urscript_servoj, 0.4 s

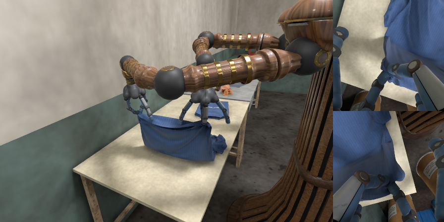R joints 0 96 -99 111 92 -80 -2, 432 195 1079, 0 0 -100, -37 93 0, 0, tips 0 -11 175, 116 0 177, 1 8 173, -116 0 177. L joints 36 82 -84 76 88 -88 108, 813 193 1079, 0 -14 -99, -39 -91 13, 0, tips 0 10 175, 116 0 176, 0 -9 173, -115 0 177. Torso joints 419. Base. Camera 219 1002 1492, 42 -82 -39, -90 -43 -6
servoj([0.0070, 1.6672, -1.7204, 1.9390, 1.6041, -1.3970, -0.0283]) # right
rq_move(255) # right
set_thumb([0.000, -0.011, 0.175]) # right
set_index([0.116, 0.000, 0.177]) # right
set_middle([0.001, 0.008, 0.173]) # right
set_ring([-0.116, 0.000, 0.177]) # right
servoj([0.6199, 1.4399, -1.4718, 1.3312, 1.5280, -1.5426, 1.8763]) # left
rq_move(255) # left
set_thumb([0.000, 0.010, 0.175]) # left
set_index([0.116, 0.000, 0.176]) # left
set_middle([0.000, -0.009, 0.173]) # left
set_ring([-0.115, 0.000, 0.177]) # left
set_torso([0.419])
set_base([0.000, 0.000, 0.0000])

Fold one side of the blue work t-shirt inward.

servoj([-0.1019, 1.5902, -1.7714, 1.8077, 1.5375, -1.3697, -0.0806]) # right
rq_move(254) # right
set_thumb([0.000, 0.007, 0.163]) # right
set_index([0.116, 0.000, 0.176]) # right
set_middle([0.000, -0.015, 0.155]) # right
set_ring([-0.115, 0.000, 0.177]) # right
servoj([0.6659, 1.3983, -1.5235, 1.3096, 1.4746, -1.5102, 1.7705]) # left
set_thumb([0.000, -0.007, 0.163]) # left
set_middle([0.000, 0.015, 0.155]) # left
set_ring([-0.116, 0.000, 0.177]) # left
set_torso([0.422])
set_base([0.000, 0.000, -0.0002])
